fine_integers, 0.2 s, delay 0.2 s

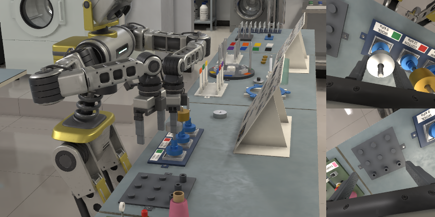R 318 -335 1002, 0 0 -100, 21 98 0, 110. L 324 -106 939, -1 0 -100, -21 98 0, 54. Base. Camera 768 -1701 1567, -27 91 -32, 96 28 -2
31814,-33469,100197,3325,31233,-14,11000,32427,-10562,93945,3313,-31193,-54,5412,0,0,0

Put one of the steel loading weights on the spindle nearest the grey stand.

31809,-33469,100190,3324,31233,-12,11000,32434,-10551,93842,3318,-31191,-46,7610,-2,-1,1
